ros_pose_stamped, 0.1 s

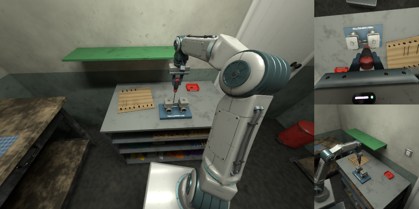R 570 113 290, 2 0 -100, -20 98 0, 31. Camera 3 161 672, 69 9 -72, 13 -99 0
pose: {position: {x: 0.5698, y: 0.1132, z: 0.2900}, orientation: {x: -0.098, y: 0.995, z: -0.001, w: 0.009}}
gripper: {position: 0.0309}

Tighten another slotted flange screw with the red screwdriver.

pose: {position: {x: 0.5706, y: 0.1155, z: 0.2889}, orientation: {x: 0.150, y: 0.989, z: -0.003, w: 0.009}}
gripper: {position: 0.0227}
